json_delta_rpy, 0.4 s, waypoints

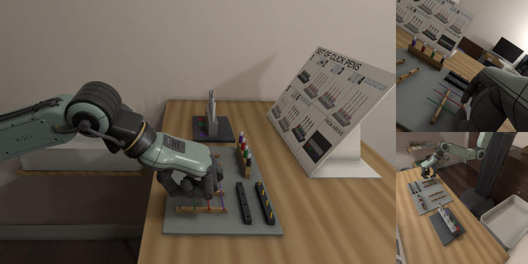R 647 -131 863, 21 8 -98, 96 -20 19, 4, tips 22 40 129, 24 73 130, 8 52 90, -13 48 80. Camera 544 -578 1225, 20 88 -43, 98 -21 3

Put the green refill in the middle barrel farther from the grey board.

{"arm": {"position": {"x": -0.7, "y": 0.5, "z": -30.7}, "thumb": {"thumb_x": 0.1, "thumb_y": 0.0, "thumb_z": 0.0}, "index": {"index_x": 0.0, "index_y": -0.1, "index_z": -0.1}, "middle": {"middle_x": -0.1, "middle_y": 0.1, "middle_z": 0.2}, "ring": {"ring_x": 0.0, "ring_y": 0.0, "ring_z": 0.1}}}
